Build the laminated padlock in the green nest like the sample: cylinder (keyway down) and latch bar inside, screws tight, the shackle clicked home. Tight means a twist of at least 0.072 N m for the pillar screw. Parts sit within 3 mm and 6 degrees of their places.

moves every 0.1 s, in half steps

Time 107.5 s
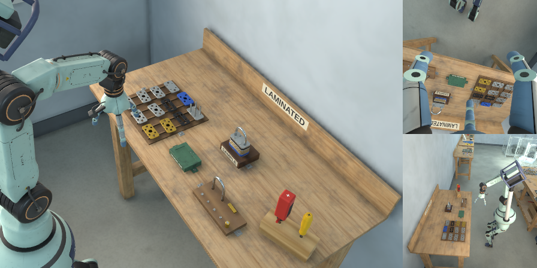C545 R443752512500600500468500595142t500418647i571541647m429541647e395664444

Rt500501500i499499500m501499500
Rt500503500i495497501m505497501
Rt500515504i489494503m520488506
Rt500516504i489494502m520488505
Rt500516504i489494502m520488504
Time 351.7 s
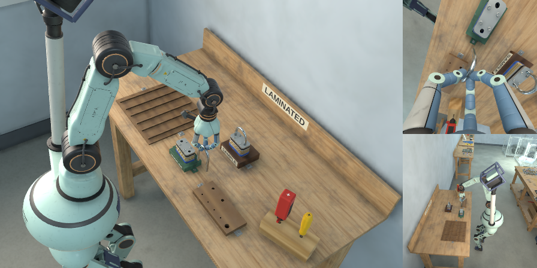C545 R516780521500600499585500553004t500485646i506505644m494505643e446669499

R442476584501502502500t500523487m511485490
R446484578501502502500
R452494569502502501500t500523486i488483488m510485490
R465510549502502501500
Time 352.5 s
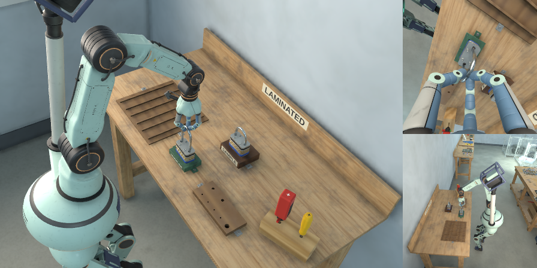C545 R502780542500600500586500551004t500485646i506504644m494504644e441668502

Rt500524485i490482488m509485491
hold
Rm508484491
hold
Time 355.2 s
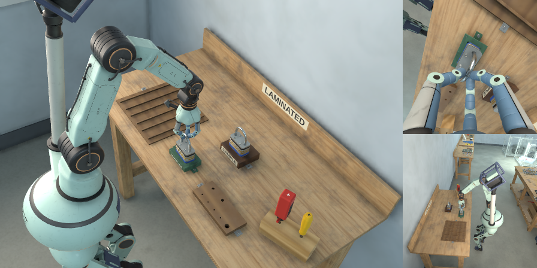C545 R501791543500600500586500551008t500482647i507505645m493505645e447671506

Rt500497499i504502499m496502499
Rm497501500
Ri502501500m498501500
Rt500501500i505503501m496502501
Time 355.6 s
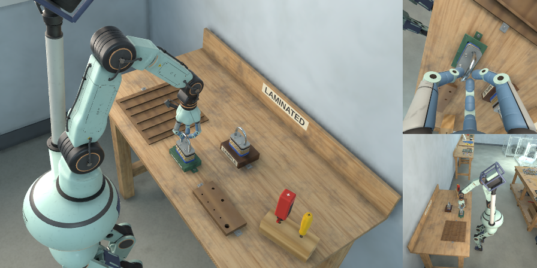C545 R501791543500600500586500551015t500479646i510507644m489506644e447671506

R498490499i506503502m495503502
R495474497m495503502
R493470498i504501501
Rm498501501
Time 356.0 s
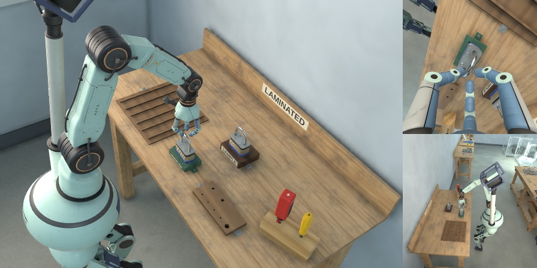C545 R500786542500600500586500551022t500480646i516509646m484509646e444669504

R500496500
hold
Rm499500500
Rt500504500i496498500m504498500
hold
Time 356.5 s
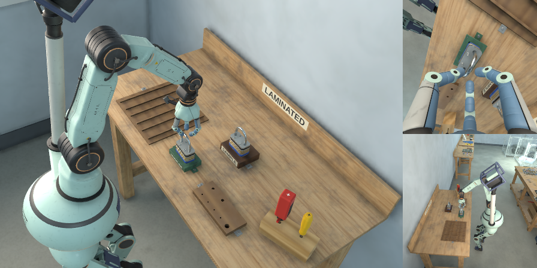C545 R500786542500600500586500551022t500481646i517509646m484509646e444669504

Rt500504500m504498500
Rt500504500i496498500m504498500
Rt500504500i496498500m504498500
Rt500504500i496498500m504497500
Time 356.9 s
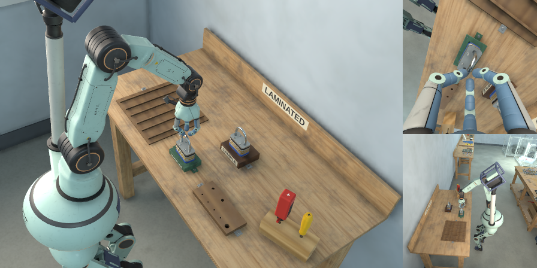C545 R500786542500600500586500551011t500487646i512507646m489507647e444669504

Rt500504500i496498500m504497500
Rt500504500i496498500m504497500
Rt500504500i496498500m504498500
Rt500504500i496497500m505498500
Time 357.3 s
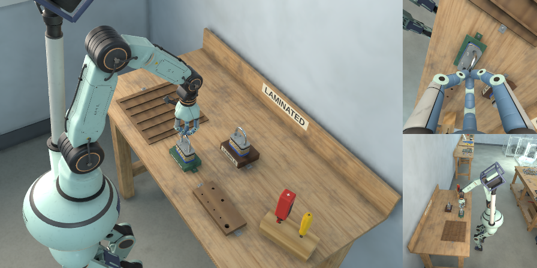C545 R500786542500600500586500551002t500491646i508505647m493504647e444669504

R500504500t500505500i496497500
R500512500t500504498i494497497m506496497
R500520500t500505498i493496496m507496496
R500522500m507495496
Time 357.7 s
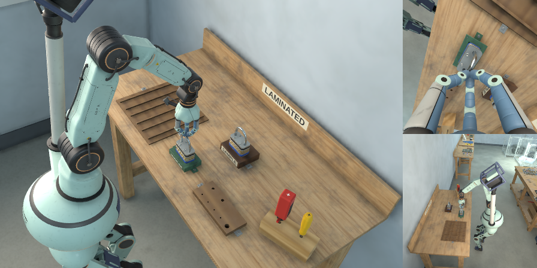C545 R500788543500600500586500551000t500492647i507504647m494504648e445670505

R498522499t500507497i491495495m510494495
R498528499t500507497i491494495
R498530501t500507497m510492494
R500528500t500507497i490491494m511490493
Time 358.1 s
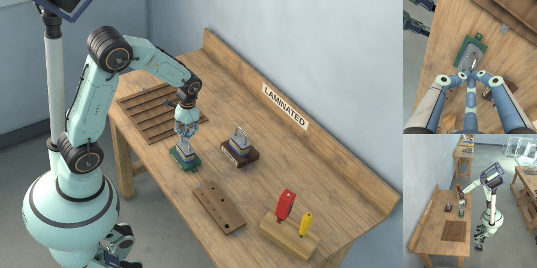C545 R500789542500600500586500551000t500494646i506507648m495507648e446670505

Rt500507497i489490493m512489492
Rt500508497i488489492m513488491
R502520501t500509496i486488491m514488490
R502510501t500510496i485487490m515487489
R502500501t500511495i484487489m516486488
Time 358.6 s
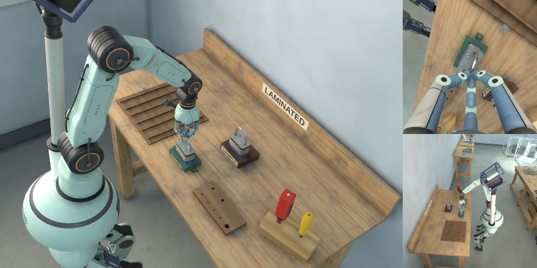C545 R500789542500600500586501551000t500494646i506507648m495507648e446670505

R502492501i483486487m517486487
R500490500t500513493m518486486
R500492500i482487487
Rt500512493i484490489m517489488
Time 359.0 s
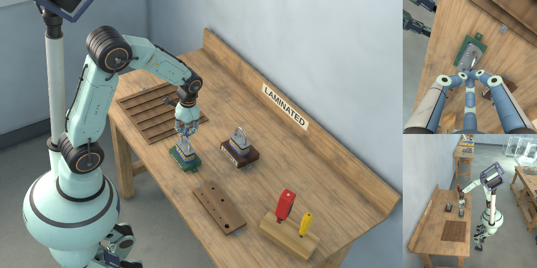C545 R500787542500600500586500551000t500494646i506504647m495504647e445670504

Ri483489488m518489487
Rt500513492i482489487m519488486
Rt500511493i484490488m516489488
Rt500501497i495496494m505496494
Rt500489500i508504498m492503498
Rt500486501i512506500m488506500
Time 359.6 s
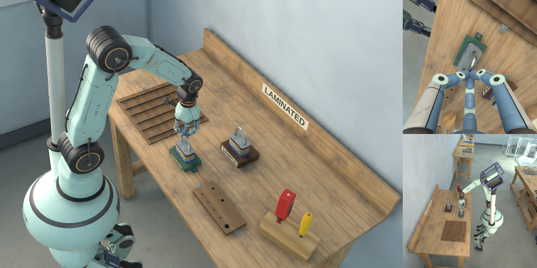C545 R500787542500600500586500551004t500489645i508505645m492504645e445670504

Ri511506501m489506501
hold
hold
hold
R501504502
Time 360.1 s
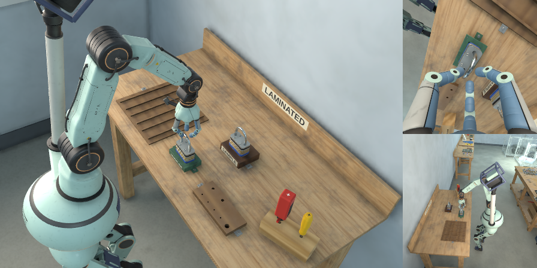C545 R500787542500600500586500551025t500480647i518510646m483510647e445670504

R503512503
R505518503
R504520501
R500516500
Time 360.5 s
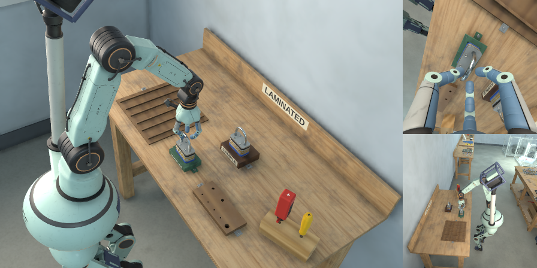C545 R501791543500600500586500551025t500480647i518510646m482510647e447671506

hold
hold
hold
Rt500506500i496498500m505497500
hold
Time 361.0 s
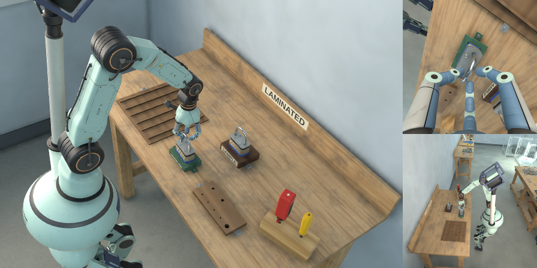C545 R501792543500600500586500551023t500481647i517510646m483510647e447671506

Rt500506500i496498500m505497500
Rt500500499i496498500m505497499
Ri496498500m505497500
Ri496498500m501500500
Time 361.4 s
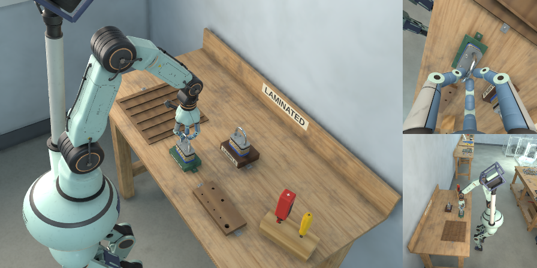C545 R501792543500600500586500551015t500483647i513508647m488507647e447671506

Ri496497500
Ri496497500
Ri495497500
Rt500506498i493496496m508495496
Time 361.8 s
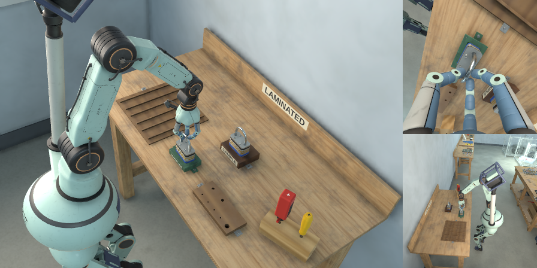C545 R501792543500600500586500551013t500482647i509506648m488507647e447671506

Rt500516492i482489486m520488487
Rt500524486i473484476m529483477
R500498500t500526484i474483475m527483477
R500494500i475483477m527484477
Rt500525485i474484476
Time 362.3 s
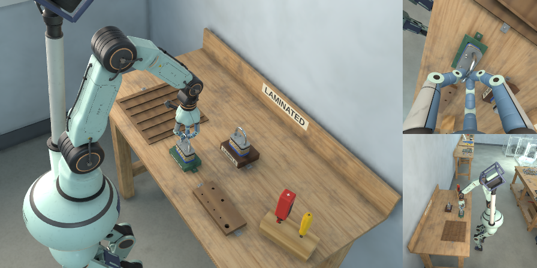C545 R501792543500600500586500551004t500485646i505504645m495504644e447671506

R500492500
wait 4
R500496500t500513494i486491490m514491490
R500498500t500501500i499500500m501500500
Rt500498500i502501500m498501500
R500496500t500496500i503502500m497502500
R499484498t500490499i512506500m488506500
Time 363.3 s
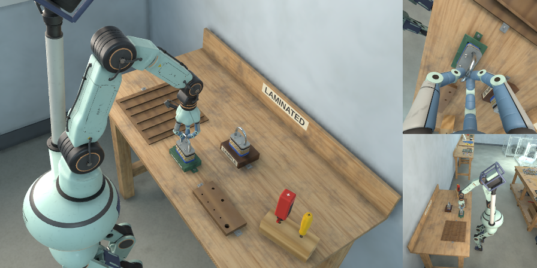C545 R501791543500600500586500551009t500481647i507506645m492506645e447671506

R497468497t500476499i523512501m477512501
R487446491t500480500i523512502m477512502
R477430485t500490500i517509501
R475432484
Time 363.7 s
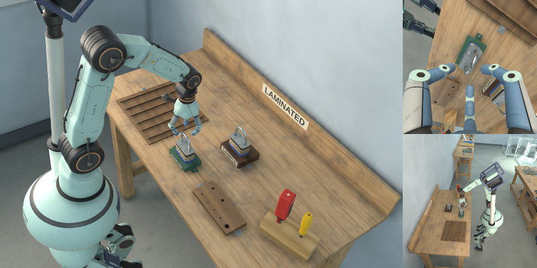C545 R499780541500600500586500551056t500460646i529517647m470517647e439668501

R478448487i504502500
R488472493m498501500
hold
hold
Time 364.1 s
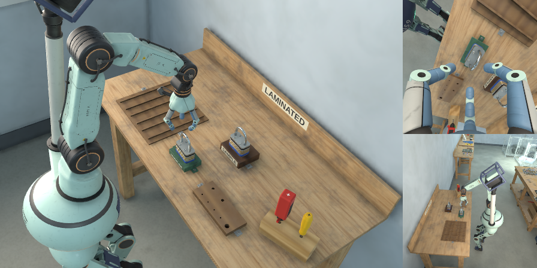C545 R496773539500600500586500551060t500462646i533519647m467519647e434666497

hold
hold
hold
hold
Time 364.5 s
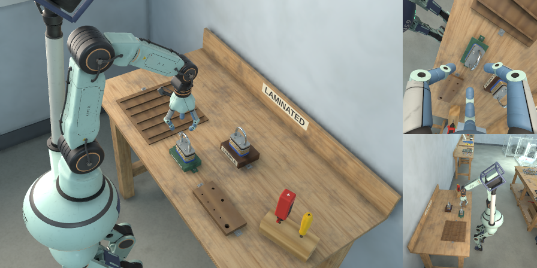C545 R496773539500600500586500551061t500462646i533519647m467519647e434666497

hold
hold
hold
hold
